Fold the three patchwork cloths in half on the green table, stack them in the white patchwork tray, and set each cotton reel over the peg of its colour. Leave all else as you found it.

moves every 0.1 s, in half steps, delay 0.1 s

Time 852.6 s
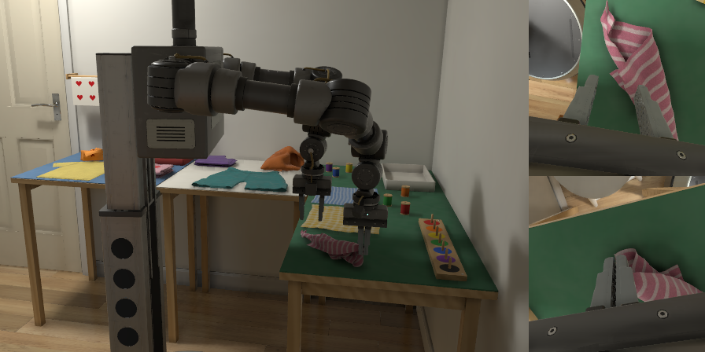C514 R567634554501600500402501518002e543532508 L536627599500600501598500482043e548531651

R477468490
R470472489
R467476486
R464480487
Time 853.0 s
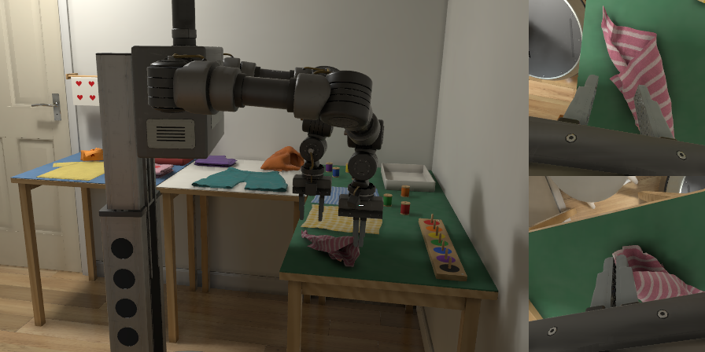C514 R561627552500600500402500517002e542528502 L536627599500600501598500482043e548531651

R464484487
R462488485
R462488485
R462488485
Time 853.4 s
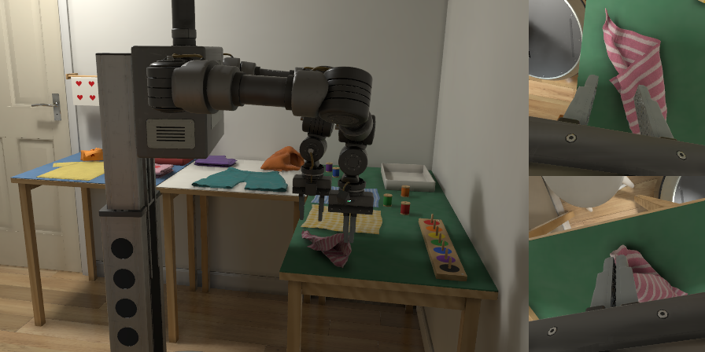C514 R555625549500600500402500517002e541526498 L536627599500600501598500482043e548531651

R462488485e496488480
R464488484e496486480
R464488487
R470490489
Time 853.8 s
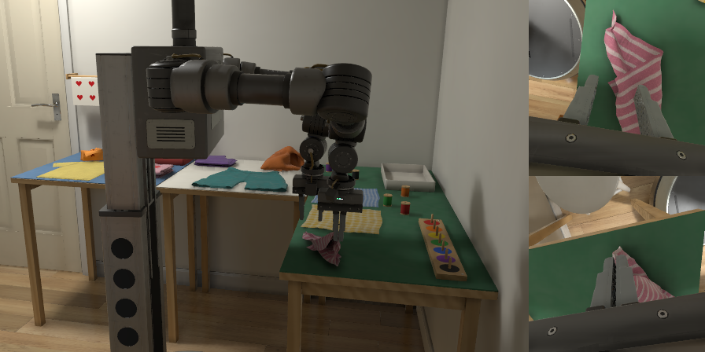C514 R547622546500600500402500517002e540524493 L536627599500600501598500482043e548531651

R475494492
hold
hold
hold
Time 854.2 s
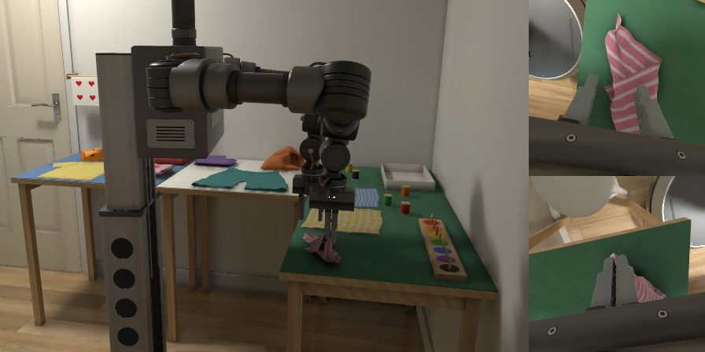C514 R543621545500600500402500517002e539523492 L536627599500600501598500482043e548531651

hold
L500500500500498500500
L498502496500492500500
L494506492499486501494
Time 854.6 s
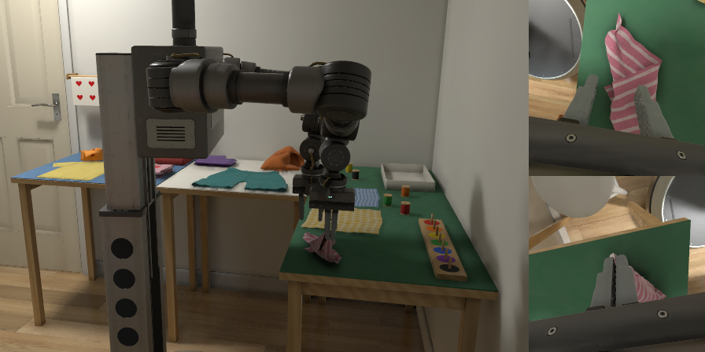C514 R543621545500600500402500517002e539523492 L536627599500600501599500484043e548532651

L489512485497476503500
L488514481497470503490
L487516478499466504500
L487516478499464504496
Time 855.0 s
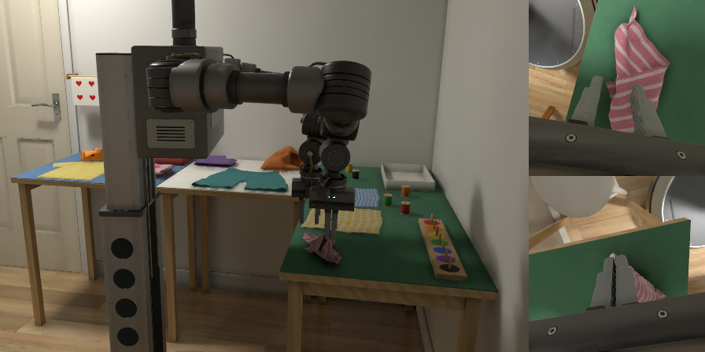C514 R543621545500600500402500517002e539523492 L534630596498600500600502502033e548535650

L486518477499464504500
L486516477499464504497
L486516477499466504500
L486516480499466504496
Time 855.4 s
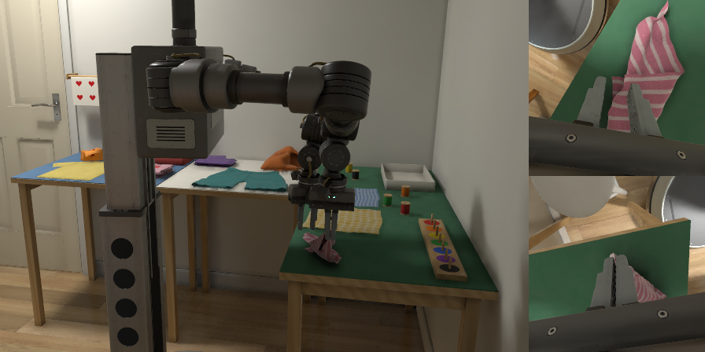C514 R543621545500600500402500517002e539523492 L531633592495600498597505522026e547539647

L486516480499466504500
L486518480499466504497
L490518481497470503500
L495522485499476501500
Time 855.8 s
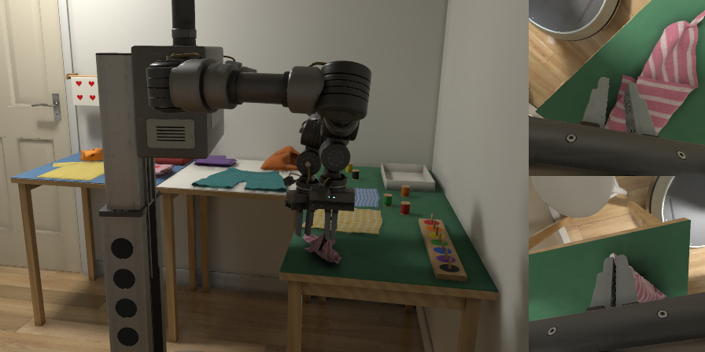C514 R543621545500600500402500517002e539523492 L529637588493600496589508546019e546545645

L502530491499486501500
L505538497
L507536501
L504526501
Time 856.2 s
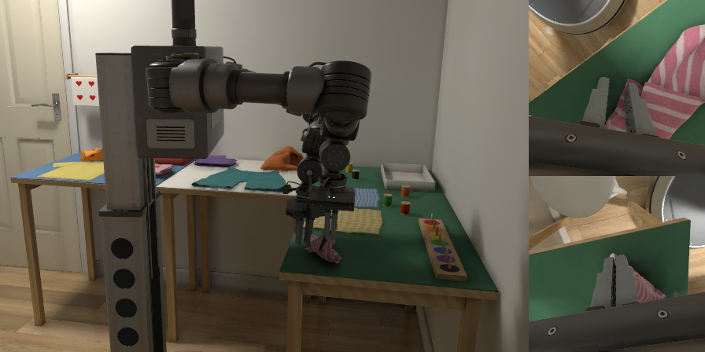C514 R543621545500600500402500517002e539523492 L529643587492600495586509551019e545550645

L501514501
hold
hold
hold
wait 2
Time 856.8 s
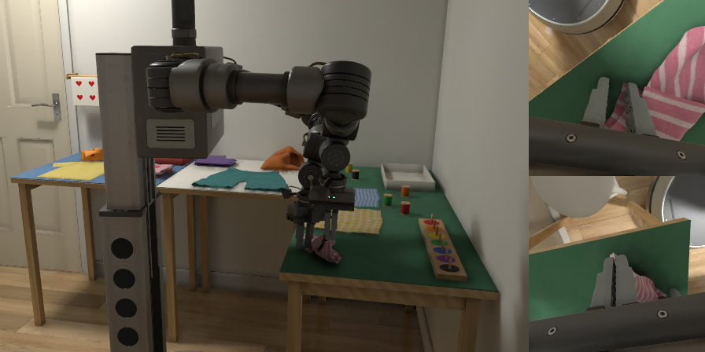C514 R543621545500600500402500517002e539523492 L530645587492600495586509551019e544551645

hold
L499502499
L499504499
L499506499
hold
L499504501
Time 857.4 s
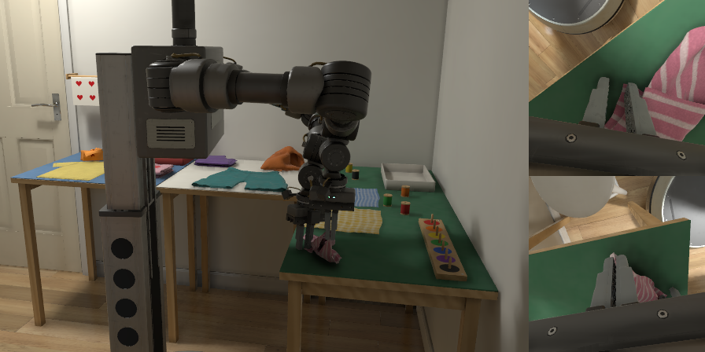C514 R543621545500600500402500517002e539523492 L530645587492600495586509551020e544552645

L499504501
hold
L499506501
L499504501
L496504499
L494504498
L488504495
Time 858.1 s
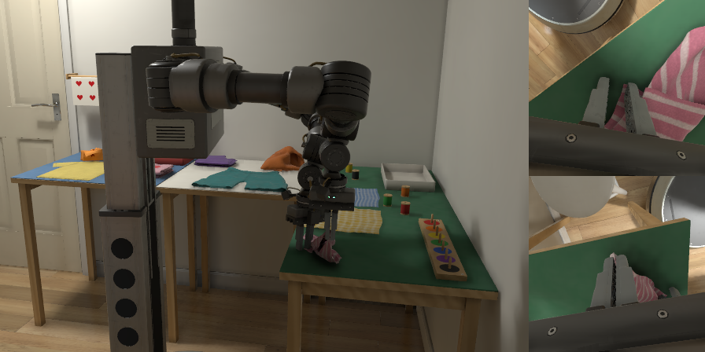C514 R543621545500600500402500517002e539524492 L529646587493600495586508551020e544552644

L484502491
L480502490
L481502488
L481502488
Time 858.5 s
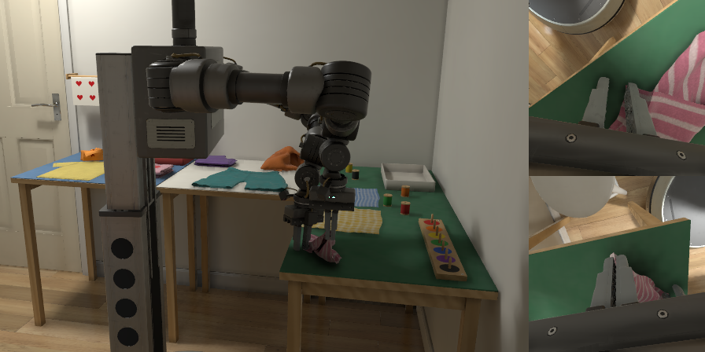C514 R543621545500600500402500517002e539524492 L527646585493600495586508551020e544553643

L481502488
L481502488
L482502490
L482502490
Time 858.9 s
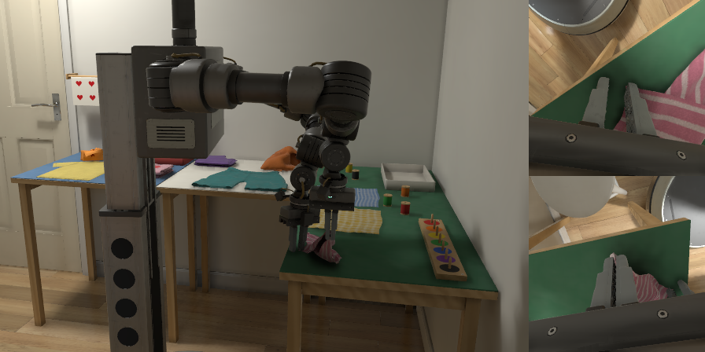C514 R543621545500600500402500517002e539523492 L524645583493600495586508551020e543554641

L482502490
L484502491
L487502494
hold
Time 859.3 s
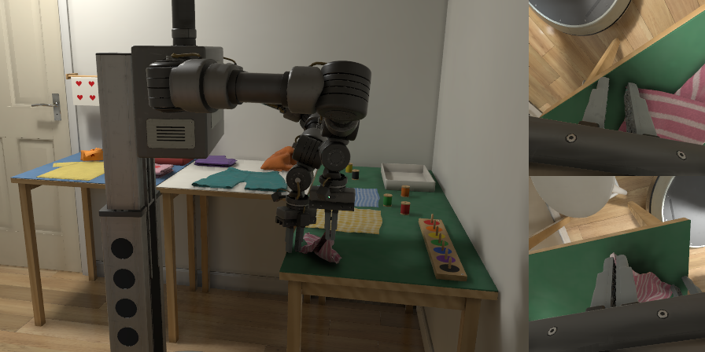C514 R543621545500600500402500517002e539523492 L522646582493600495586508551020e543554639

L494502498
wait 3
L499500499500500500506
L500492500501498499500
L503484500504494496517e505478486
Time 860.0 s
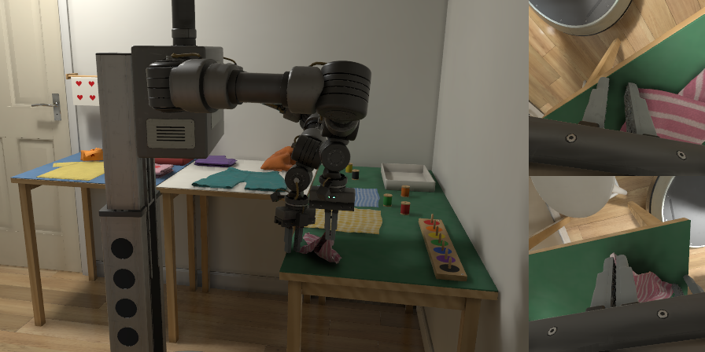C514 R543621545500600500402500517002e539524492 L521645582493600495586508551019e542554638

L507472498507490493500e507464474
L511468499508490491503e508452467
L519474503507492493500e507462483
L527484508e505476497
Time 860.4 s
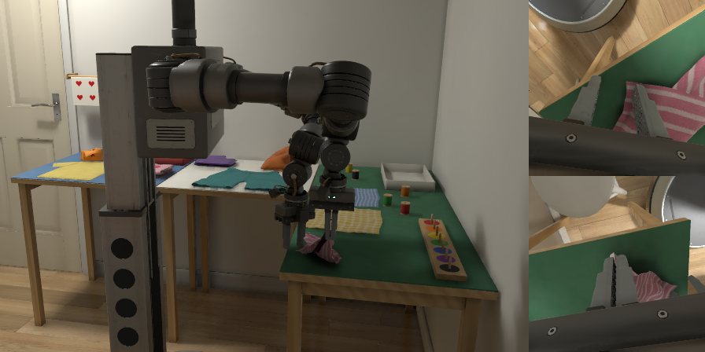C514 R543621545500600500402500517002e539524492 L522641581497600498583503555038e543549635

L533496514e505488512
L533502514
R500500500 L525514511
L516522506
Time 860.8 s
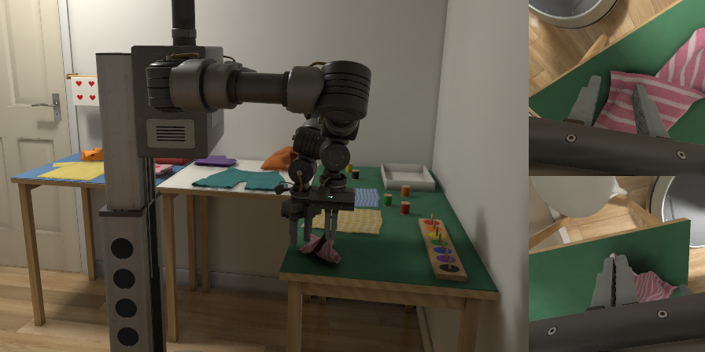C514 R544621545500600500402500517002e539523492 L528640583499600500582501557038e545545636

L507526504
L503520503
L501512501
L500504500
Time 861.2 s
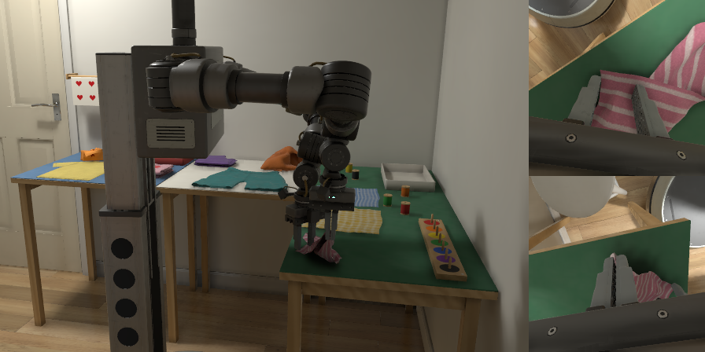C514 R543621545500600500402500517002e539523492 L530644584499600500582501557038e544548637

hold
hold
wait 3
L500502500
L500504500
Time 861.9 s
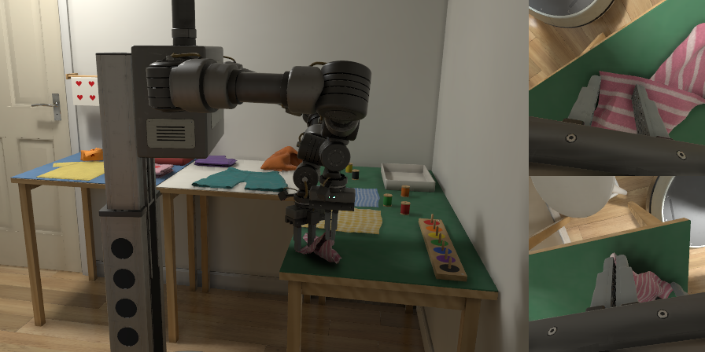C514 R543621545500600500402500517002e539523492 L530644584499600500582501557038e544548637

L500506500
L500506500
L500506500
hold
